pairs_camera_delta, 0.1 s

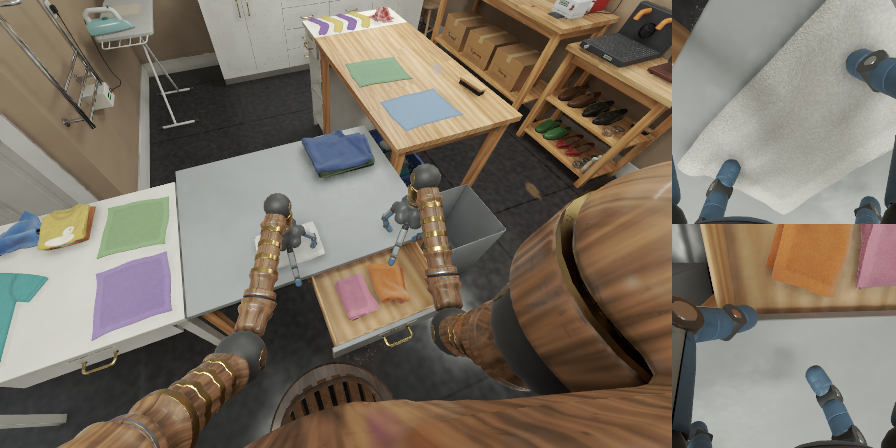R 247 34 1029, -4 59 80, -91 -36 22, 74, tips 0 -47 179, 146 0 158, 0 47 179, -144 0 159. L -174 104 1068, 0 55 83, -96 25 -16, 150, tips 0 85 179, 144 0 160, 1 -85 179, -144 0 160. Base. Head -20 56. Camera 1766, 0 -56 -83

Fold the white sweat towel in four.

R: position x=-2 y=-18 z=+8 rotation rx=-0.6 ry=-3.5 rz=-5.2 grip=+1 thumb thumb_x=+0 thumb_y=+0 thumb_z=+0 index index_x=+1 index_y=+0 index_z=+1 middle middle_x=+0 middle_y=+0 middle_z=+0 ring ring_x=-2 ring_y=+0 ring_z=-2 | L: position x=+22 y=+8 z=+2 rotation rx=-0.5 ry=-0.1 rz=-0.1 grip=-1 thumb thumb_x=+0 thumb_y=-3 thumb_z=+1 index index_x=+3 index_y=+0 index_z=-3 middle middle_x=+1 middle_y=-3 middle_z=+0 ring ring_x=-3 ring_y=+0 ring_z=-3 | base forward=+0 left=+0 turn_left=+0.0 | head pan=+0.1 tilt=+0.0
